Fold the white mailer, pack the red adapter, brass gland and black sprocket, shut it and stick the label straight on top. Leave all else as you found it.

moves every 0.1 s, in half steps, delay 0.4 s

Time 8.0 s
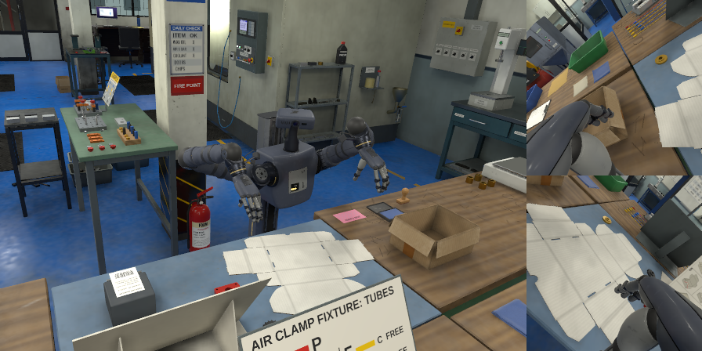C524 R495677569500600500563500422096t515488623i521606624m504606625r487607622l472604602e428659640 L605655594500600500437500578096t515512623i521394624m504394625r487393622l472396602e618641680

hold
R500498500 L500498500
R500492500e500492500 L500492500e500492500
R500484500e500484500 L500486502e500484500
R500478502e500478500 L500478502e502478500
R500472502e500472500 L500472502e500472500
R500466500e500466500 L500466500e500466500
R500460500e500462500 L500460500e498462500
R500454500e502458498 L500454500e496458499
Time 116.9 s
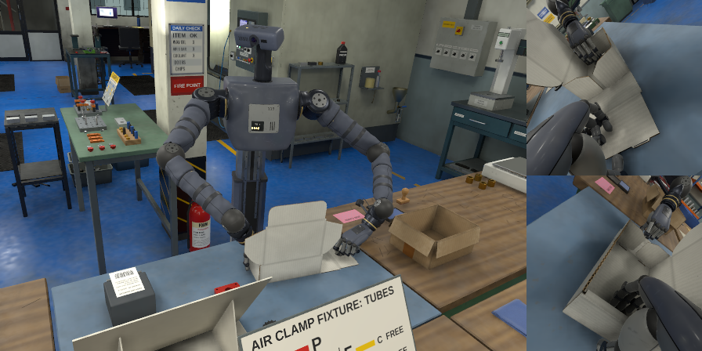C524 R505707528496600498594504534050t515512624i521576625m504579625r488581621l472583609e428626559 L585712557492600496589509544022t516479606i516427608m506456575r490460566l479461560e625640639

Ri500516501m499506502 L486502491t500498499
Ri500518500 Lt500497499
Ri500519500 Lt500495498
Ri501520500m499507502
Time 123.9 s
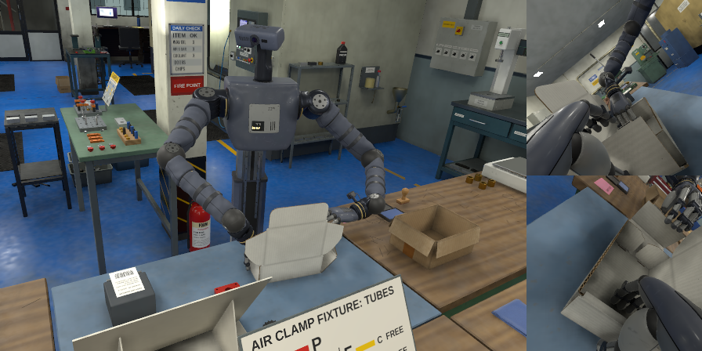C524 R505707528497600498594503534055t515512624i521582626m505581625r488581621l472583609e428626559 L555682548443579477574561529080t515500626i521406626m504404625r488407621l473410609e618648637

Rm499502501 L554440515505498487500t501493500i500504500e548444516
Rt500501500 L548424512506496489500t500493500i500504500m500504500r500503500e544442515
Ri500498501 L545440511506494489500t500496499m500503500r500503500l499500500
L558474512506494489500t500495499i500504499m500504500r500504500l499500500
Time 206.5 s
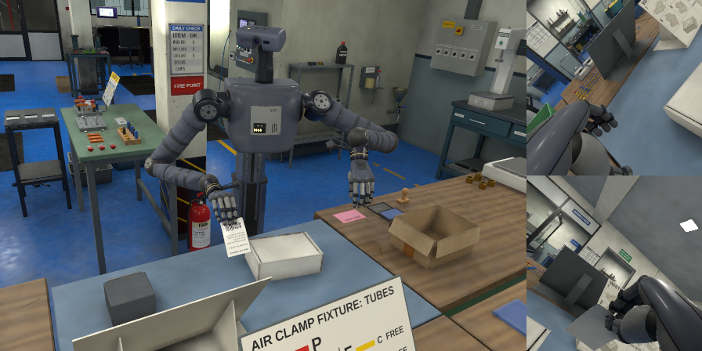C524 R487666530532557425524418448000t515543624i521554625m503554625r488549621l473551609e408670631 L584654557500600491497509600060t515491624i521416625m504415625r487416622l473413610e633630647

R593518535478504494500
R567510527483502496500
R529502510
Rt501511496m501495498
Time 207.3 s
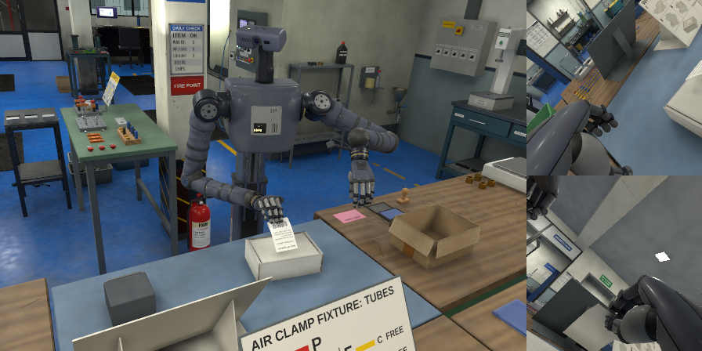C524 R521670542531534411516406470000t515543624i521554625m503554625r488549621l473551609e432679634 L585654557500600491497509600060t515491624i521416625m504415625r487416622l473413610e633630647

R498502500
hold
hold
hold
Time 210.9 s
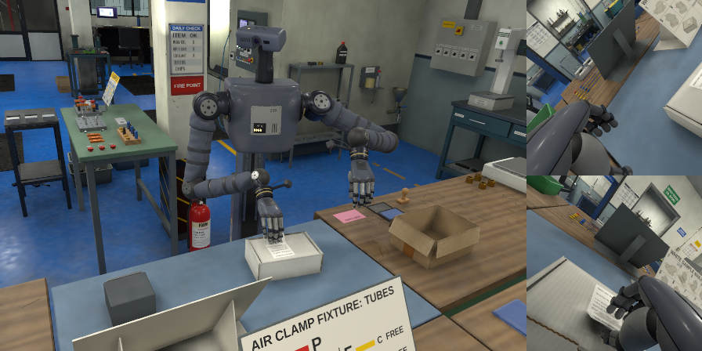C524 R519687543508596473530472409019t515529624i521563626m504563625r488564621l473566609e438678608 L584654557500600491497509600060t515491624i521416625m504415625r487416622l473413610e633630647

R507504492533498511500t501497500i500503500m501503500r500503500l500503500e521470434
R505502497526498509500i500504500r500503500e512476450
R503502503517500504500t500496500i500506500m500504500r500503500l499503500e504484472
R500504508509500502500t500496500i500508500m500505500r500504500l499504500
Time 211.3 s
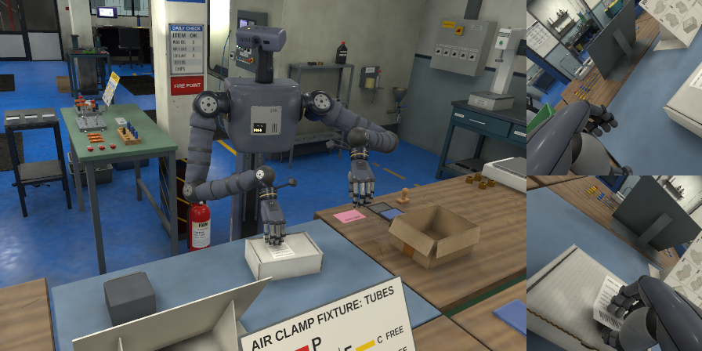C524 R520689543500600499532500405022t515528624i521565625m503565625r488566621l473568609e443673593 L584654557500600491497509600060t515491624i521416625m504415625r487416622l473413610e633630647

Rt500496500i500508501m500505500l500504500
R499504506t500496500i500510501m500507500r500504500l500505500
R499504506t500496500i500510501m500507500r500504500l500504500
R499506506t500495500i501512500r500505500l500505500
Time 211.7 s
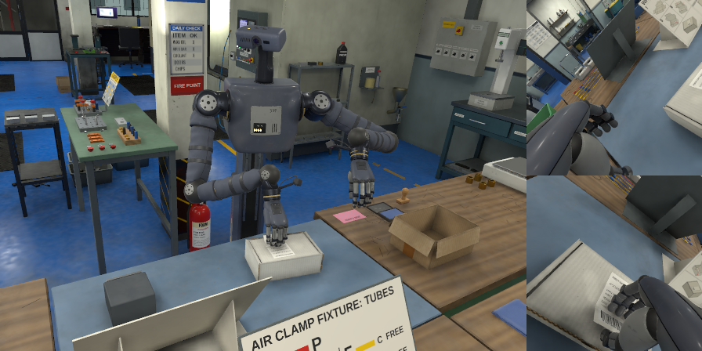C524 R520688544496599513532514406029t515524624i521568625m504569625r487570621l472571609e444669586 L584654557500600491497509600060t515491624i521416625m504415625r487416622l473413610e633629647

R500506500t500496500i501511500m500502500r500504500
R507504476t500496500i501512500m500502500r500503500l500503500e503490483
R518504449t500496500i501512501m500503501r500504500l500503500e505474458
R523504434r500503500e513470454
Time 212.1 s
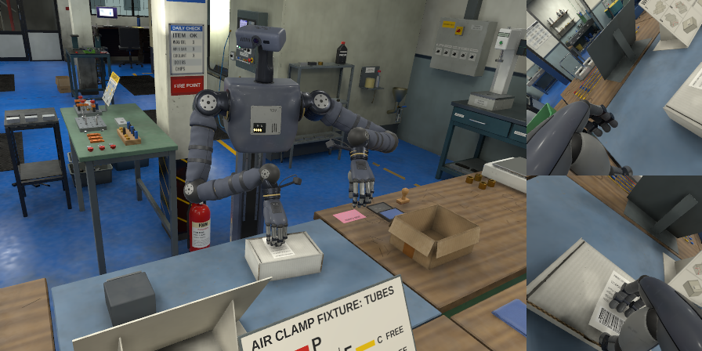C524 R520688545496599513533514407041t515520624i520574625m504577625r487575622l472577609e444669586 L584654558500600491497509600060t515491624i521416625m504415625r487416622l473413610e633629647

R518506441m500501500
R502508489
R482510543i500507500
R472512571
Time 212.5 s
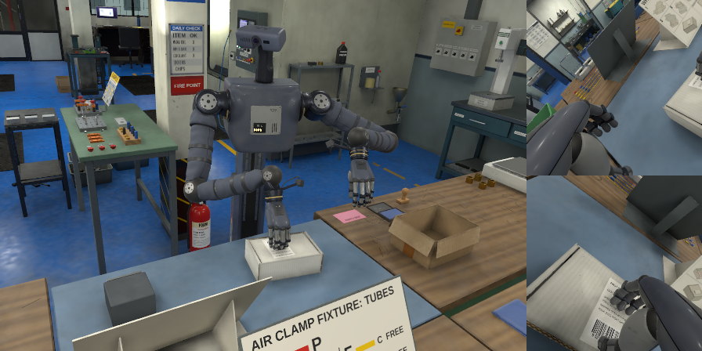C524 R523688537495599513533514407050t515515624i521581625m504579625r487579622l473581609e446665579 L584654558500600491497509600060t515491624i521416625m504415625r487416622l473413610e633630647

R472512578i499495501
R471512576i499492501
R474508571t500497500i499493501m500503500r500503500l500503500
R482486549i500492500
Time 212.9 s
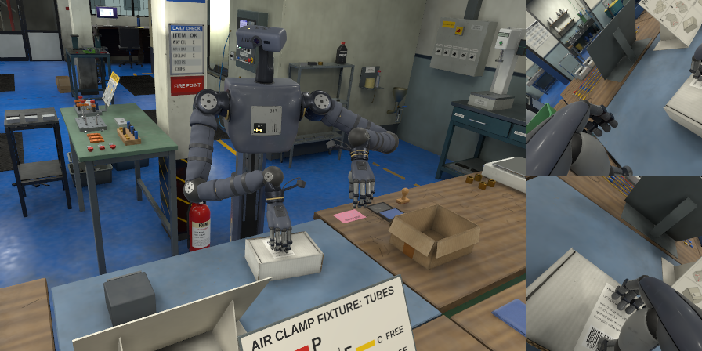C524 R522687541496599512533513406056t515514624i522591625m504579625r487580621l473581609e444666582 L584654557500600491497509600060t515491624i521416625m504415625r487416622l473413610e633630647

R489462523t500495500i500495500m500505500r500504500l500504500e502494489
R484450493498494498500r500503500l500503500
R470452474493486497500t500496500i500503500m500504500r500504500l500504500
R446456458491484496500l500502500
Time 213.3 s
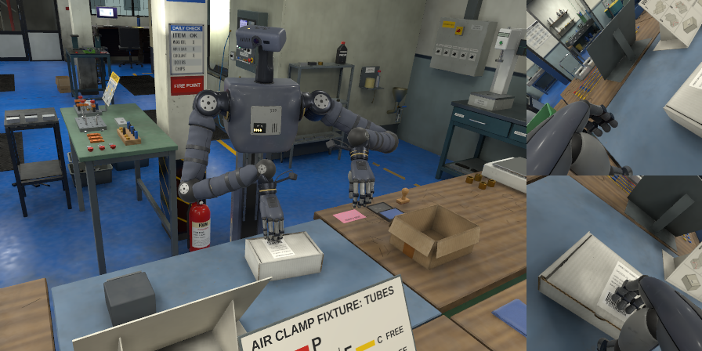C524 R516687555496599513533513406056t515512624i521585626m504581625r487582622l473584609e439670588 L584654557500600491497509600060t515491624i521416625m504415625r487416622l473413610e633630647

R427458446491484496500t500496500i500504500m500503500r500504500l500503499
R416464442491486496500
R412468441491488496500t500497500i500503500m500503500r500503500l500503499
R410472441493488495500
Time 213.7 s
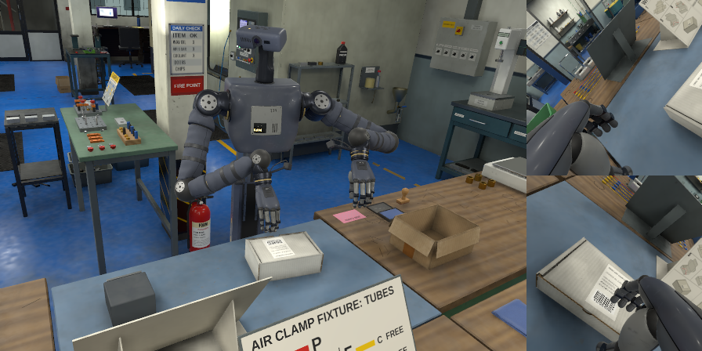C524 R510676550497600508540509409062t515508624i521585626m504586625r487586622l472589609e432666583 L585654557500600491497509600060t515491624i521416625m504415625r487416622l473413610e633629647

R417474444495490497500
R447484464496494499500
hold
hold
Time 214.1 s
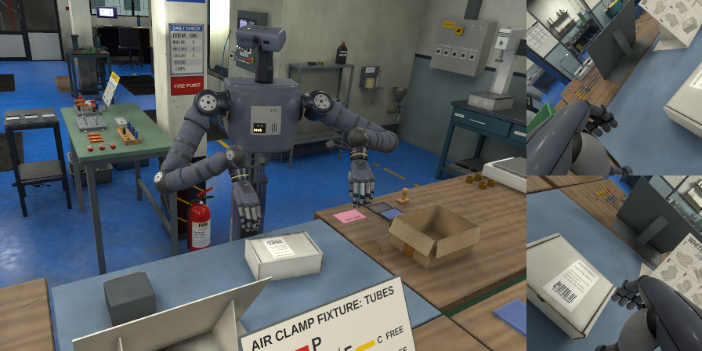C524 R491669537499600502550502413069t515505624i521589626m504589625r487589622l472591608e413658584 L584654557500600491497509600060t515491624i521416625m504415625r487416622l473413610e633629647

hold
hold
R533522522504506501500
R568544541509512502500
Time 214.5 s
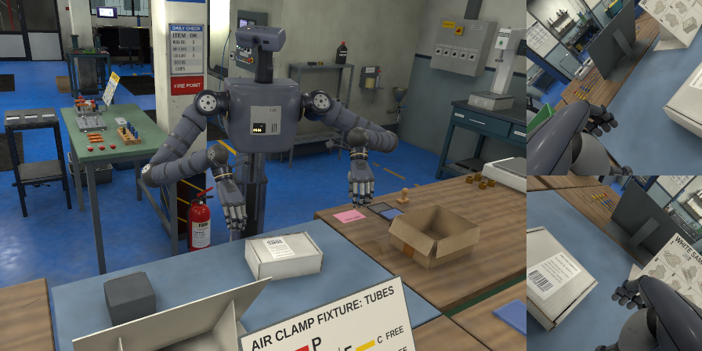C524 R484667533500600500552500415069t514505624i521589626m504589625r487590622l473592608e407655585 L584654557500600491497509600060t515491624i521416625m504415625r487416622l473413610e633629647

R584552548509516506500
R585548545509516506500
R584544539509516504500
R577540535507514505500
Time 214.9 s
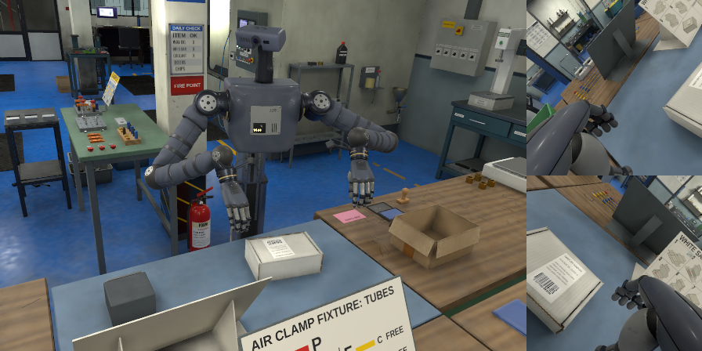C524 R491672537499600503548503412069t515505624i521589626m504589625r487590622l473592608e413659584 L584653557500600491497509600060t515491624i521416625m504415625r487416622l473413610e633630647

R570536530507510503500
R561532526504508501500
R537528521502506502500
R512524518502504502500
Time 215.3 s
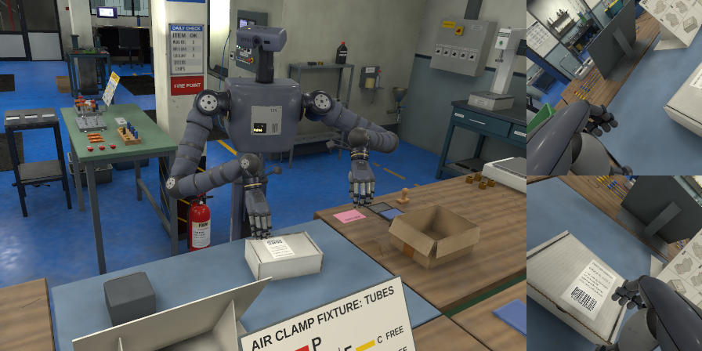C524 R509682546496599510537511408069t515505624i521589626m504589625r487590622l473592608e432666585 L584654557500600491497509600060t515491624i521416625m504415625r487416622l473413610e633630647

R494516520
R487510527e482504510
R486510532
R488510529i500497500
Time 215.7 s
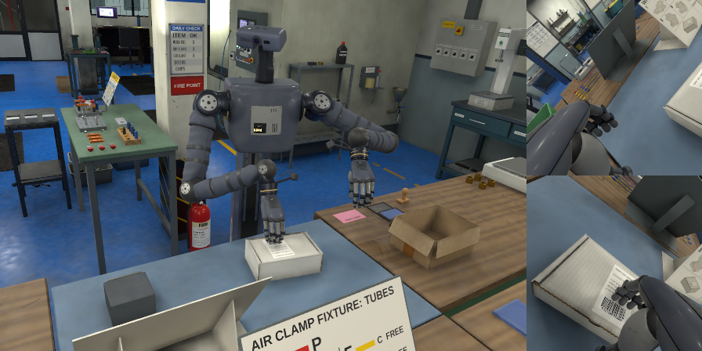C524 R518688551495599513532514406069t515505624i521589625m504589625r487590622l473592608e440669587 L585654557500600491497509600060t515491624i521416625m504415625r487416622l473413610e633630647

R492510520i500496500m500499501
Ri500494501
hold
Ri500496500
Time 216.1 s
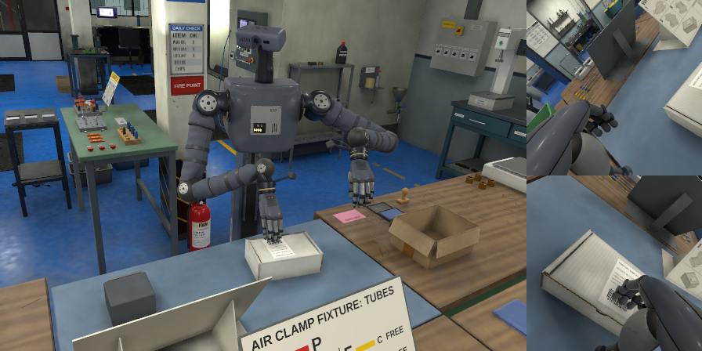C524 R516688556496599512532512406072t515505624i521593625m504590625r487590622l473592608e437670589 L584654557500600491497509600060t515491624i521416625m504415625r487416622l473413610e633629647

R497504503504498501500t500499500i500498500r500501500l500501500
R497476503500494500500
R494448501496490499500t501498500i500503500m500500501r500502500l500501500
R484434491493488497500i500503500m500501500l500501500
R472440482493488497500t500498500i500504500m500502500r500502500l500502499
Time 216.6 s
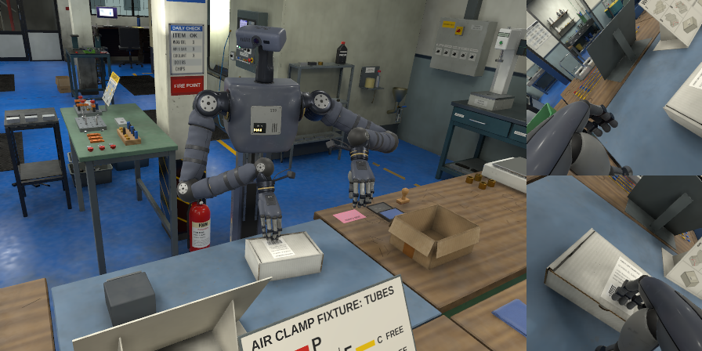C524 R516688557496599512532512406070t515505624i521588625m504590625r487590622l473592608e437670589 L584654557500600491497509600060t515491624i521416625m504415625r487416622l473413610e633630647

R455446469493486495500m500502499
R438450458493486495500t500498500i500503500m500502500r500502500
R425456446493488497500
R418464440493490497500t500498500m500502500l499504499
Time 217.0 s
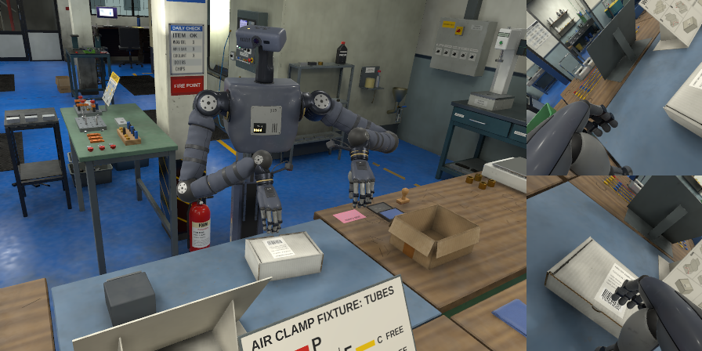C524 R513677556497600507539508408072t515503624i521590626m504590626r487592622l472593608e435667585 L584654557500600491497509600060t515491624i521416625m504415625r487416622l473413610e633629647

R415472438495490497500r500501500
R413478439495492497500i500501500r500501500
R413482437495492497500t500499500
R418488440495492497500
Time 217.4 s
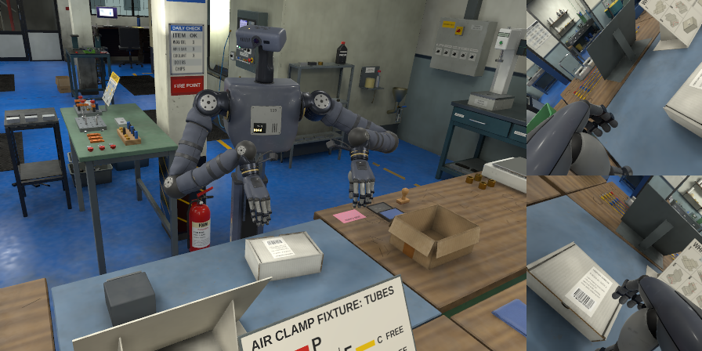C524 R499667546499600502548502412077t515501624i521593626m504593626r487593622l473592608e420661583 L584654557500600491497509600060t515491624i521416625m504415625r487416622l473413610e633629647

R449494462
R483498487498500498500
hold
hold
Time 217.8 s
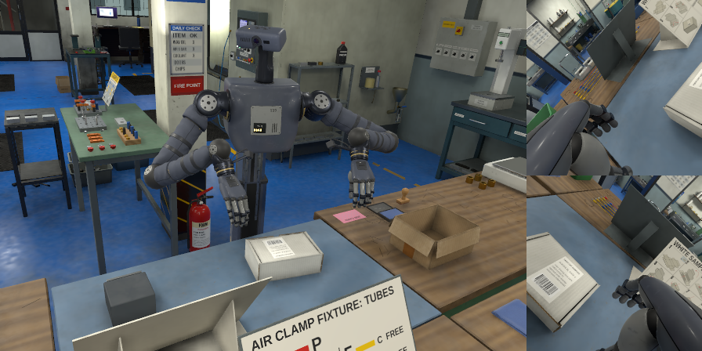C524 R481662532501600498554498416080t515499624i521594626m504594625r487594622l472595607e403653586 L584654557500600491497509600060t515491624i521416625m504415625r487416622l473413610e633629647

hold
hold
hold
hold
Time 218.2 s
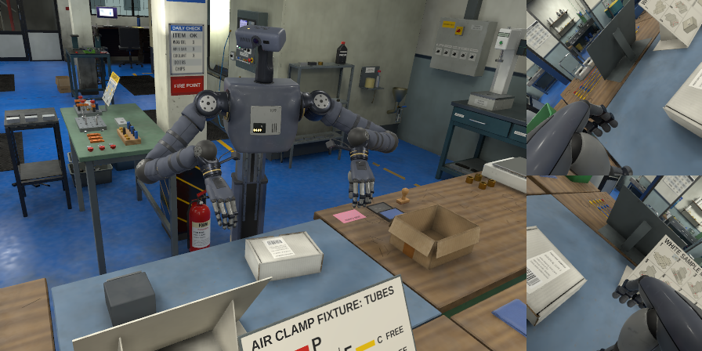C524 R477662528502600497555496416080t515499624i521594626m504594625r487594622l472595607e401652587 L584654557500600491497509600060t515491624i521416625m504415625r487416622l473413610e633629647

hold
hold
hold
hold
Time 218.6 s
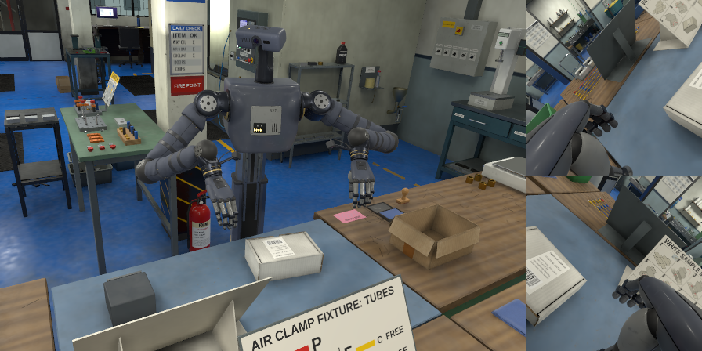C524 R477662528502600497555496416080t515499624i521594626m504594625r487594622l472595607e401652587 L584654557500600491497509600060t515491624i521416625m504415625r487416622l473413610e633629647

hold
hold
hold
hold
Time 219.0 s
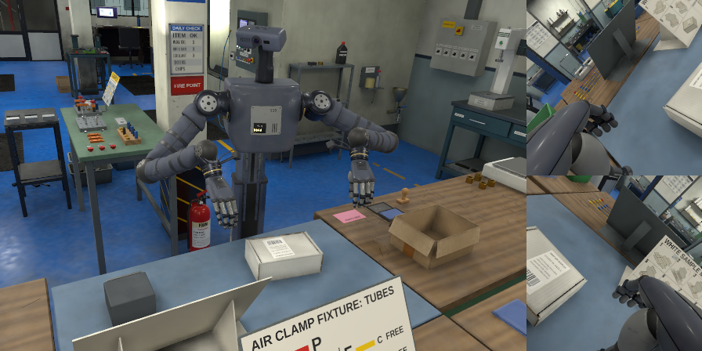C524 R477662528502600497555496416080t515499624i521594626m504594625r487594622l472595607e401652587 L584654557500600491497509600060t515491624i521416625m504415625r487416622l473413610e633629647

hold
hold
hold
hold
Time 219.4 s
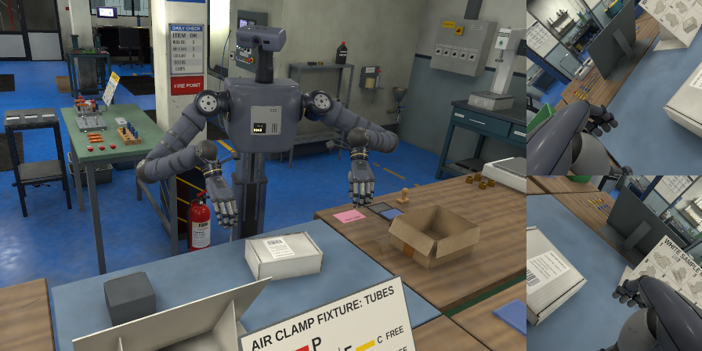C524 R477662528502600497555496416080t515499624i521594626m504594625r487594622l472595607e401652587 L584654557500600491497509600060t515491624i521416625m504415625r487416622l473413610e633629647

done
